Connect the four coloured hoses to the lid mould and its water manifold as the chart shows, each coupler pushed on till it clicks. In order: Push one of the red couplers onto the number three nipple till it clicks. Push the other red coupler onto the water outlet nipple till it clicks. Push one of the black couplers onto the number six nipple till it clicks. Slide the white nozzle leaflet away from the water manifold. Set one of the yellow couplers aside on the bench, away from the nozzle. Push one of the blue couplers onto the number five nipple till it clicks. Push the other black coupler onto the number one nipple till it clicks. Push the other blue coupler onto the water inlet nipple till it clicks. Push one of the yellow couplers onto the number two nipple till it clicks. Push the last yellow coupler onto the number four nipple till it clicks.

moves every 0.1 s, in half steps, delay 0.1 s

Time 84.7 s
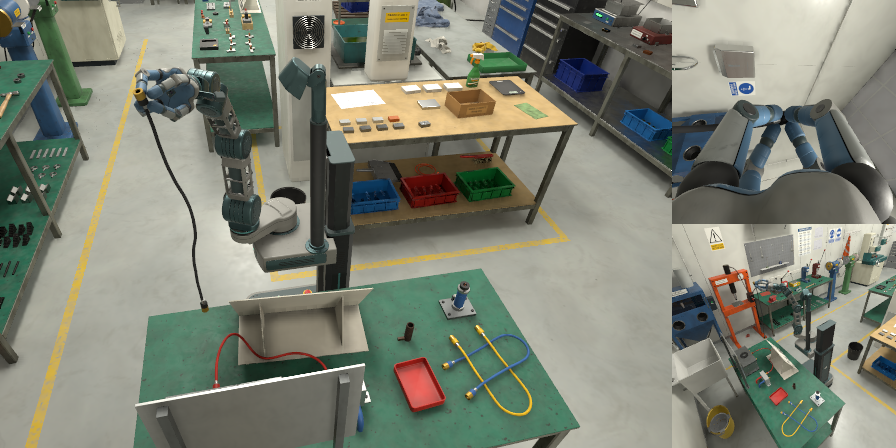C541 R403605464483471406438429533012t500484659i515500657m500515657r480500659e421687559

B535500501
B526500500
B516500500
B507500500
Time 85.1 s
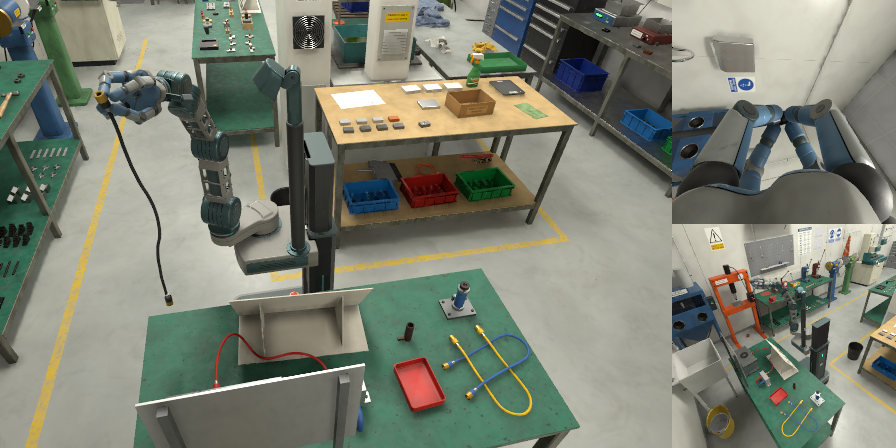C541 R387605460483471406438429533012t500484659i515500657m500515657r480500659e406687556

hold
hold
hold
hold
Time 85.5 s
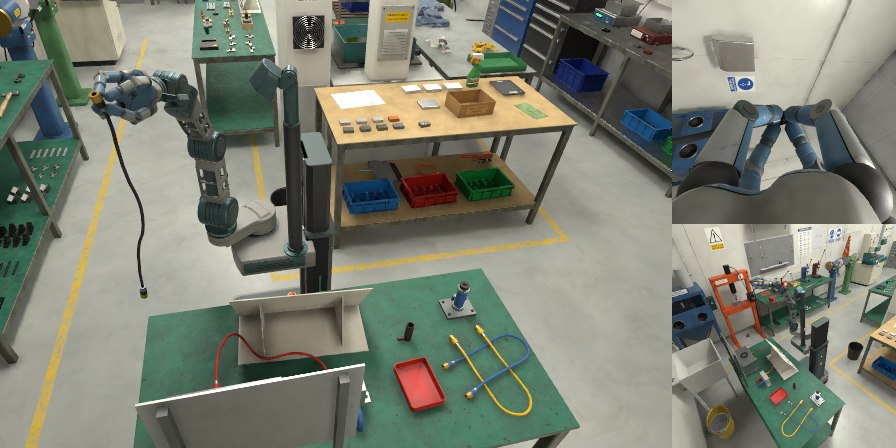C541 R386605460483471406438428533012t500484659i515500657m500515657r480500659e404687555

hold
hold
hold
hold
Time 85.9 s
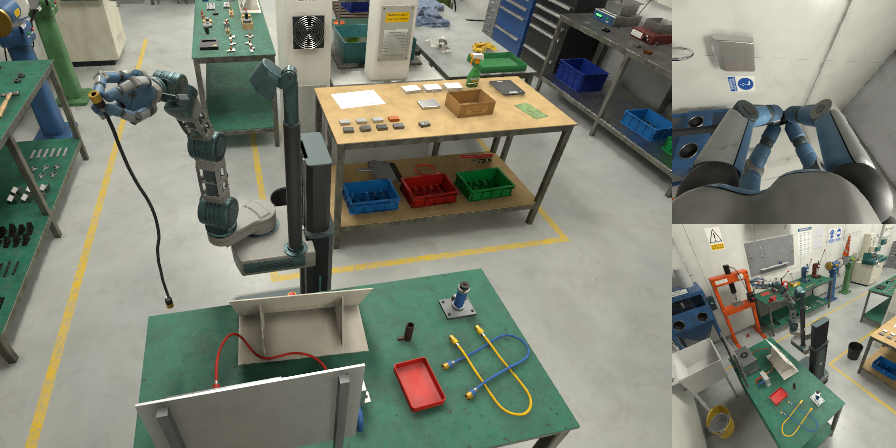C541 R386605460483471406438429533012t500484659i515500657m500515657r480500659e404687555

hold
hold
hold
hold
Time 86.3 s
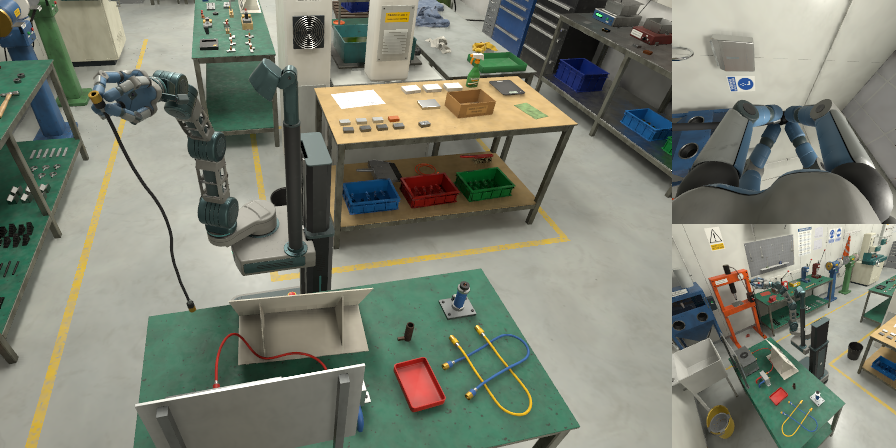C541 R386605460483471406438429533012t500484659i515500657m500515657r480500659e404687555

hold
hold
hold
hold
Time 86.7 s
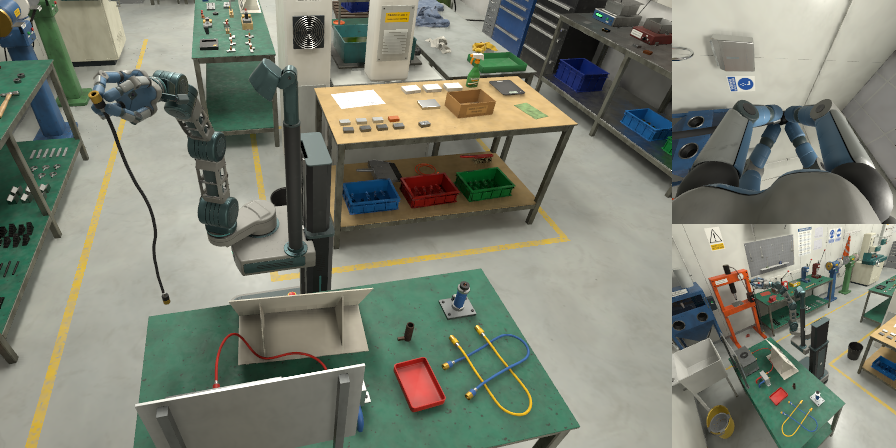C541 R386605460483471406438429533012t500484659i515500657m500515657r480500659e404687555

hold
hold
hold
hold
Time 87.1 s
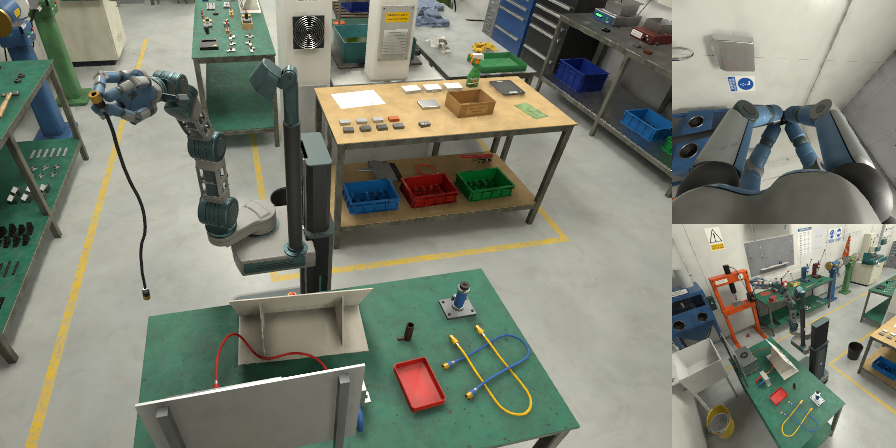C541 R386605460483471406438429533012t500484659i515500657m500515657r480500659e404687555

hold
hold
hold
hold
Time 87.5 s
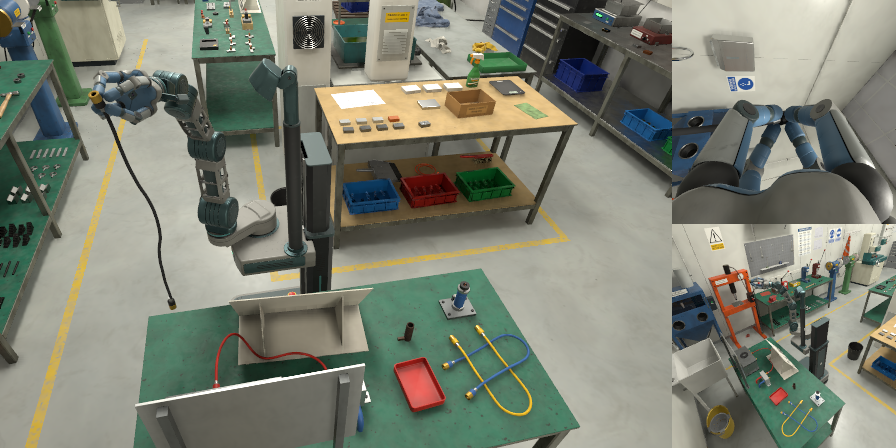C541 R386605460483471406438429533012t500484659i515500657m500515657r480500659e404687555

hold
hold
hold
hold
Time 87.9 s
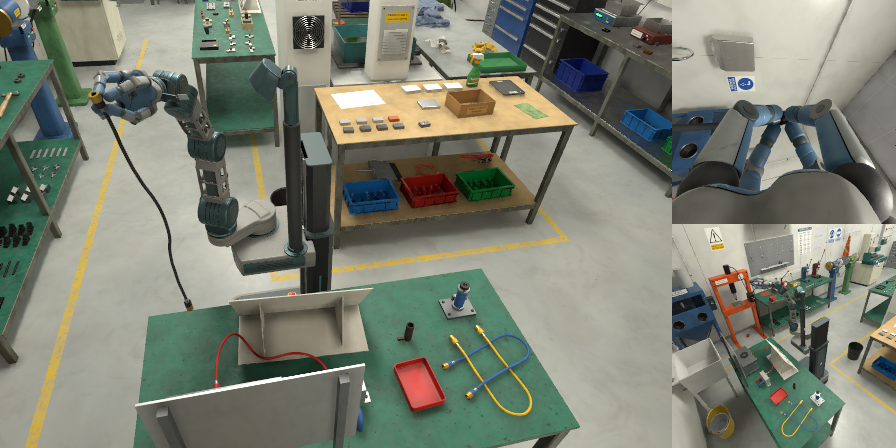C541 R386605460483471406438429533012t500484659i515500657m500515657r480500659e404687555

hold
hold
hold
hold
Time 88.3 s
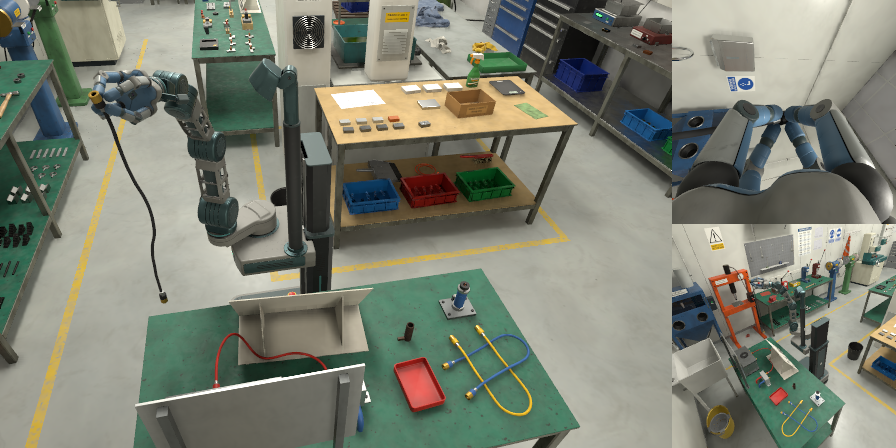C541 R386605460483471406438429533012t500484659i515500657m500515657r480500659e404687555

hold
hold
hold
hold
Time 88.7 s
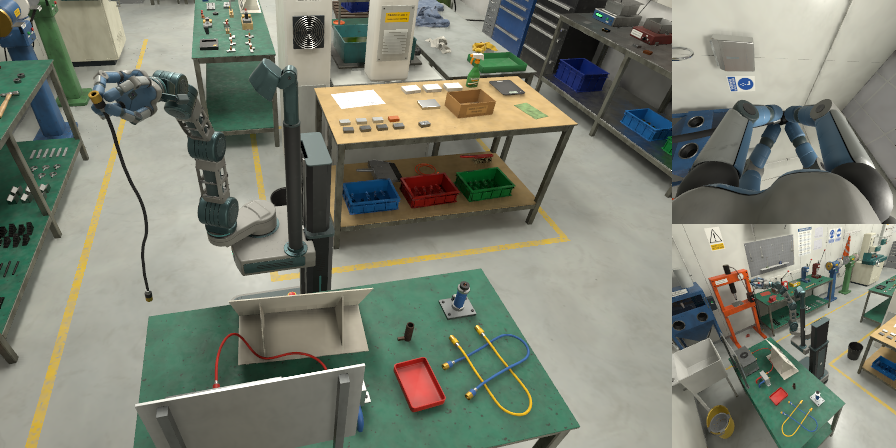C541 R386605460483471406438429533012t500484659i515500657m500515657r480500659e404687555

hold
hold
hold
hold
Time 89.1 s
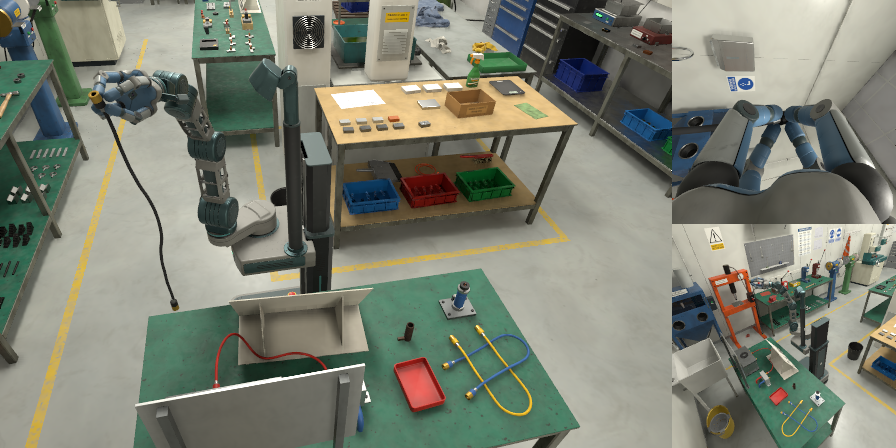C541 R386605460483471406438429533012t500484659i515500657m500515657r480500659e404687555

hold
hold
hold
hold
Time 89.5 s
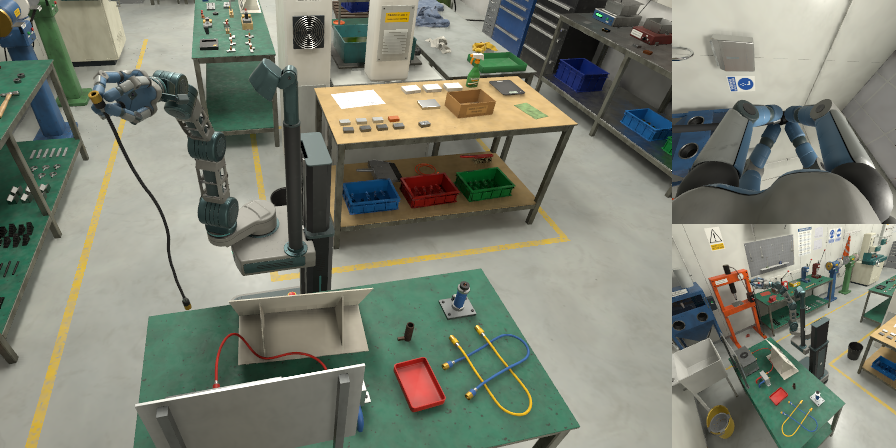C541 R386605460483471406438429533012t500484659i515500657m500515657r480500659e404687555

hold
hold
hold
hold
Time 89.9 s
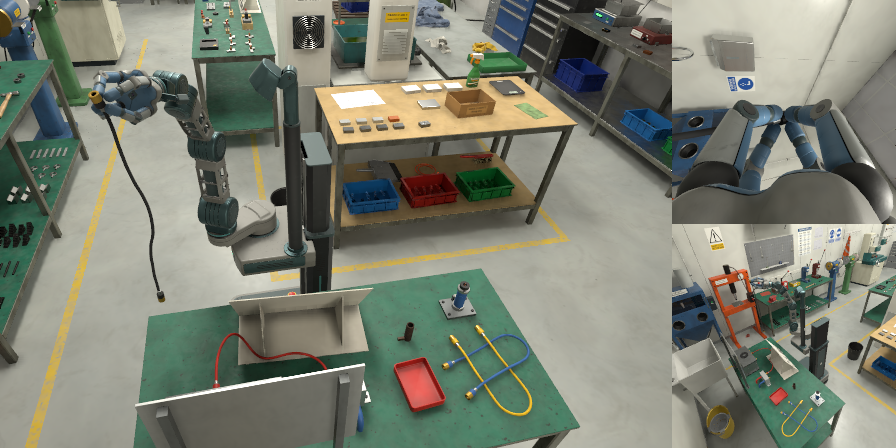C541 R386605460483471406438429533012t500484659i515500657m500515657r480500659e404687555

hold
hold
hold
hold
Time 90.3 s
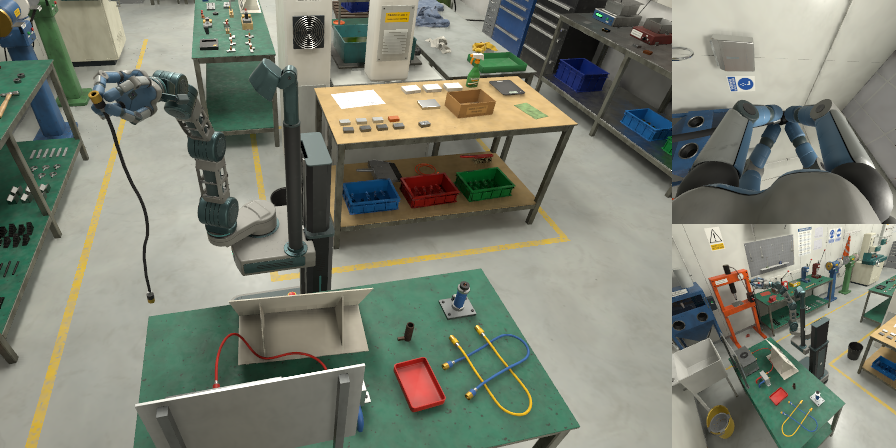C541 R386605460483471406438429533012t500484659i515500657m500515657r480500659e404687555

hold
hold
hold
hold
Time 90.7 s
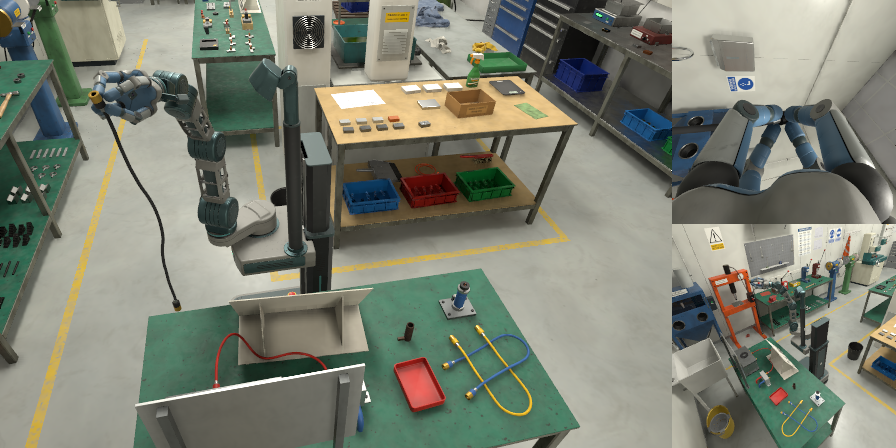C541 R386605460483471406438429533012t500484659i515500657m500515657r480500659e404687555

hold
hold
hold
hold
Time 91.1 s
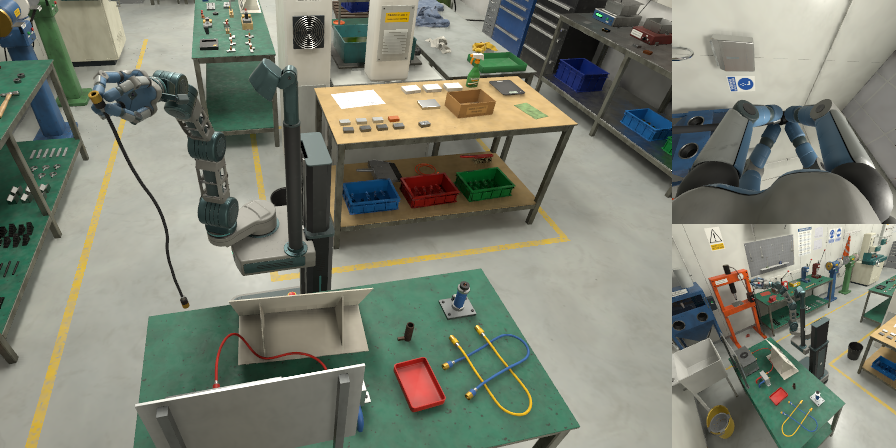C541 R386605460483471406438429533012t500484659i515500657m500515657r480500659e404687555

hold
hold
hold
hold
